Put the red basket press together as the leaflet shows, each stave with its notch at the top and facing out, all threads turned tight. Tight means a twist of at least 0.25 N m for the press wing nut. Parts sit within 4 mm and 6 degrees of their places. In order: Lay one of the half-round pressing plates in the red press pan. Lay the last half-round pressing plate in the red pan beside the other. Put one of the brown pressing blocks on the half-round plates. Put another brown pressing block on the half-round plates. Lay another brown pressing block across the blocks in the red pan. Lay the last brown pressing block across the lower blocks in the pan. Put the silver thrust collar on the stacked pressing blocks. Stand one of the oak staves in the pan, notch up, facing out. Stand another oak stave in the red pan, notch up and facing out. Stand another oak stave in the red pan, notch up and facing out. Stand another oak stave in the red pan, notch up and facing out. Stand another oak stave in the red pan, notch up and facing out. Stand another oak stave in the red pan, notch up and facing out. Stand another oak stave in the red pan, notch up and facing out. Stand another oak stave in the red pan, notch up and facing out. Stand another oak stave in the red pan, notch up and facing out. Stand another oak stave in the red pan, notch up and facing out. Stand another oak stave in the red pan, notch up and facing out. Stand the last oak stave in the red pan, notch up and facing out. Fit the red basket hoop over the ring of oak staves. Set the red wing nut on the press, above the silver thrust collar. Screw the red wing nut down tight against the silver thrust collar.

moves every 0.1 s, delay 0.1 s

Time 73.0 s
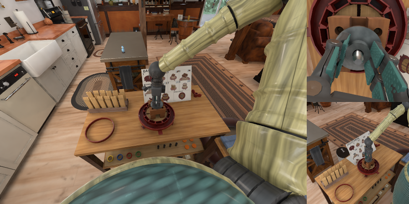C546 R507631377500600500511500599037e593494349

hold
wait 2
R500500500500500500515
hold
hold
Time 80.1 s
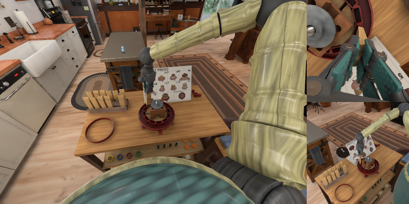C546 R494621395500600499438500578008e596510360

R501504498
R500505499
R500505500
R500505500
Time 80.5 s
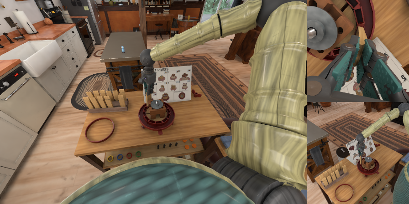C546 R495624395500600499438500578008e596510360

R500505499
R500505499
R499505500
R499505500
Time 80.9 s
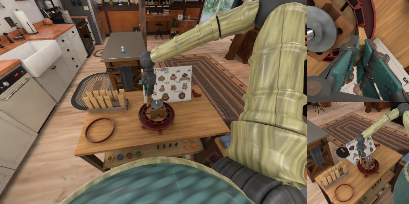C546 R495626395500600499438500578008e595511361

R499506499
R500506499
R500505499e500506503
R500505500
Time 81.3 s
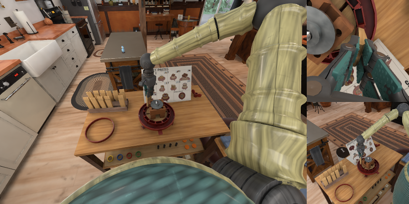C546 R495628395500600499438500578008e594512362

R499505500
R499505500
R499505499
R500505499
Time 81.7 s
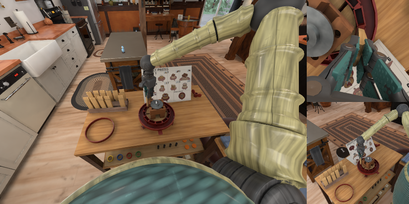C546 R495631395500600499438500578008e594513363

R500505499
R500500500
hold
R499500500
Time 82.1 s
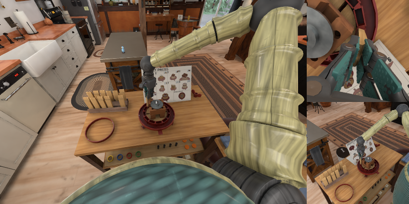C546 R495631395500600500438500578008e594513363

hold
hold
hold
R500500500500500500514
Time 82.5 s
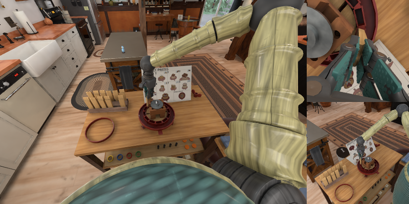C546 R495631395500600500438500578008e594513363

hold
hold
hold
R499496499
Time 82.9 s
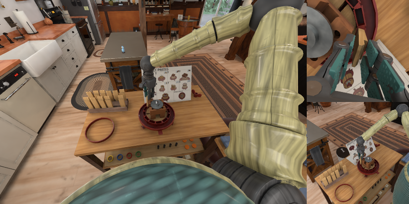C546 R495631395500600500438500578022e594513363

R499488499
R495476501
R487463504e498488494
R474461508500505500508
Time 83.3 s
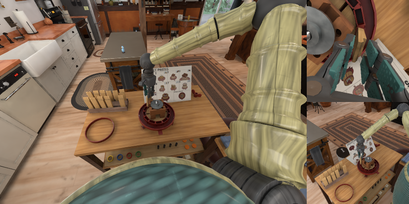C546 R492621395500600500438500578022e593510361

R459471513499515500500
R447485517499522500500
R441496519500522500500e440495511
R441503518501521500500e439502512
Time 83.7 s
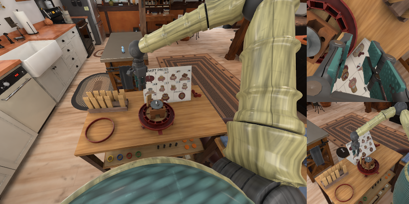C546 R475613402500600499458501591030e573504363

R442507518501521501500
R442511519500519501500
R443516518500515501500
R446521517501511501500e446521510
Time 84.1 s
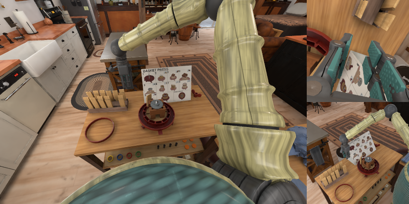C546 R450616410500600498486502599030e546508368

R451523516e451526510
R460522513e460525508
R473518509e473518505
R485511505e485511503
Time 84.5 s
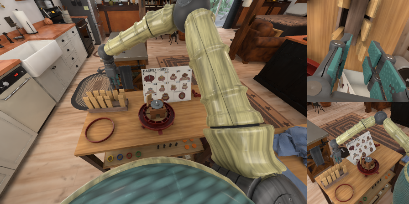C546 R430625416500600499493501600030e528518371

hold
R500501500
hold
hold
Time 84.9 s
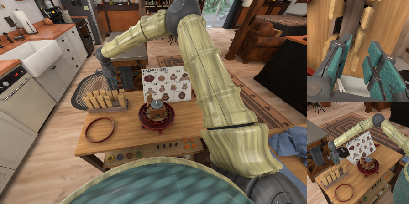C546 R428627417499600499493501600030e527519372

R500509501
R501517501500500499500
R501525501
R499526501
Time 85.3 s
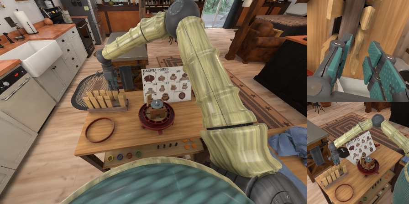C546 R428632417500600499493501600030e525522373

R499520500
R500512499500500500470e500508504
R501505500
hold
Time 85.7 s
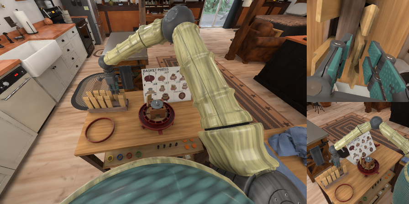C546 R428641417500600499493501600016e524526374

hold
R499499499
R499492499
R500480500
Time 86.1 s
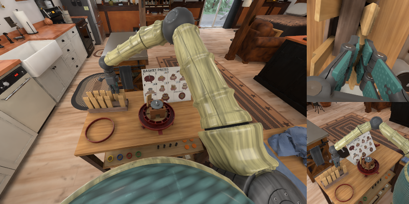C546 R428640417500600499493501600008e524525374

R500462500
R500447499e510476490
R500439499e512474489
R501437499e511473487
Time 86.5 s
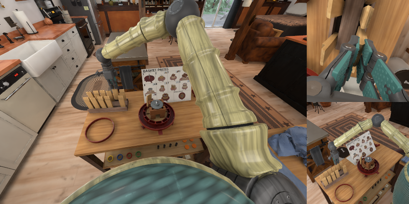C546 R428622418500600499492500600008e528515370

R504436500e512473487
R511440499e517474487
R528454497e531476489
R546474494500499500500e546480492
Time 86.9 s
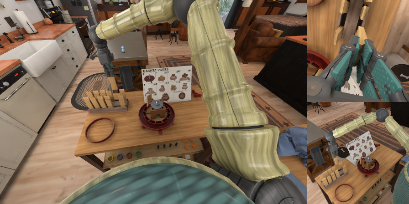C546 R434594417500600500492500600008e537504364

R558497494500498500500e554488495
R561515493e553496498
R559525493499498499500e552501499
R558526494e550503498
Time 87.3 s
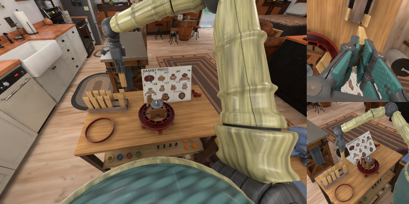C546 R456596414499600500490500600008e560500362

R558526493499498499500e549504496
R559526492e550506495
R559525492500498499500e550507493
R557525491e549509491
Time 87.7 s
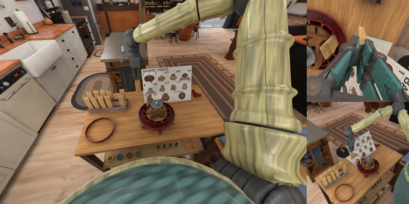C546 R481608411500600499488501599008e582503360

R553526485
R546524481500499500500
R530517481
R514510483
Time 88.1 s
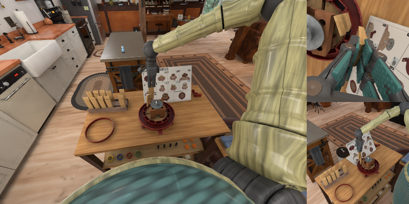C546 R504619403499600500486500599008e599506355

R504505490
R499501496499500499500
hold
hold
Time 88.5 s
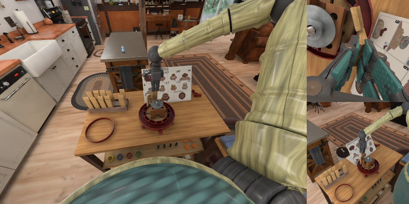C546 R505620400500600499486501599008e600506355

R500500500
R500501498
R500503496
R500503496
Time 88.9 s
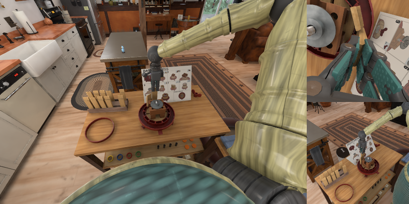C546 R505621400500600499486501599008e600506355

R500503497
R500504499
R500505500e501504503
R499505500e500505504
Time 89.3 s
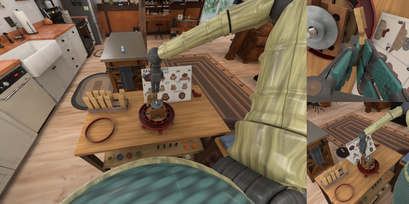C546 R505623399500600499486501599008e600506355

R499505500
R500505500
R500505499
R499505499
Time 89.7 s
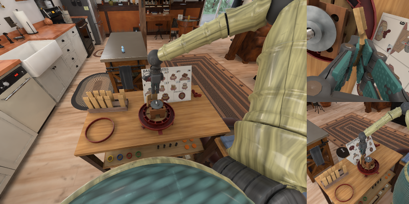C546 R505626399500600499486501599008e600508357

R499505500
R500506500
R500506500
R500505499
